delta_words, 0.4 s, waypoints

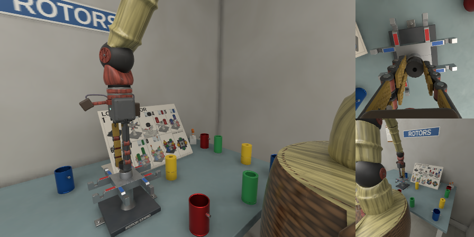R -154 197 425, -1 100 0, 53 0 -85, 31. Base. Camera 349, 0 18 98, 100 2 0

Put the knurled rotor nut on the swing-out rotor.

R down 1 tipnear 1 cw 37 open 11 B500500500
